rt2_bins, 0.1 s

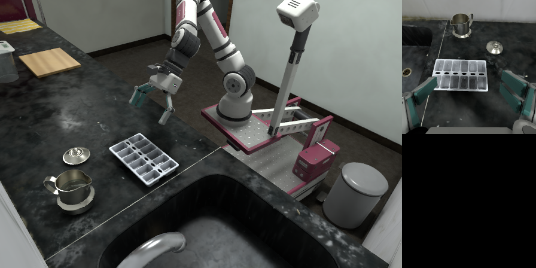R 839 108 151, 63 12 -77, 20 -98 1, 120. Camera 1136 762 659, -48 -61 -63, -82 57 7

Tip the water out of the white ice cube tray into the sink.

0 130 125 122 128 128 128 34
